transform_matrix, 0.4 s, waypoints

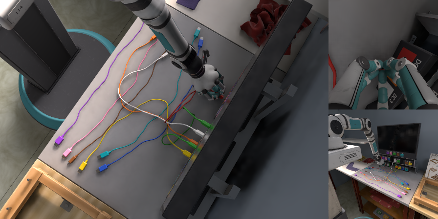R 738 163 25, 61 7 -79, 70 -51 50, 8, tips 0 -13 145, 11 -4 145, 6 9 145, -8 8 145, -17 -5 144. Base. Camera 748 -245 1274, -11 19 -98, 85 53 1
matrix: 0.367 0.701 0.612 0.738 0.857 -0.510 0.070 0.163 0.361 0.499 -0.788 0.025; gripper: 0.008; thumb: 0.000 -0.013 0.145; index: 0.011 -0.004 0.145; middle: 0.006 0.009 0.145; ring: -0.008 0.008 0.145; little: -0.017 -0.005 0.144
base: 0.000 0.000 0.000

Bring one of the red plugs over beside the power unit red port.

matrix: 0.376 0.697 0.610 0.738 0.852 -0.519 0.068 0.163 0.364 0.495 -0.789 0.027; gripper: 0.037; thumb: 0.000 -0.026 0.147; index: 0.025 -0.009 0.147; middle: 0.016 0.022 0.146; ring: -0.015 0.021 0.147; little: -0.026 -0.008 0.147
